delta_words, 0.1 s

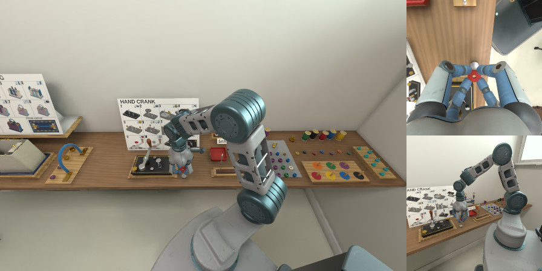R -98 665 439, 0 100 0, -70 0 -71, 23, tips 0 -21 157, 21 0 158, 0 21 157, -21 0 157. Base. Head -43 45. Camera 744, 0 71 71, 100 0 0

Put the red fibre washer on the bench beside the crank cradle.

R right 1 down 5 tipaway 0 close 15t500507496i486500493m500488494r513500494 B500500500
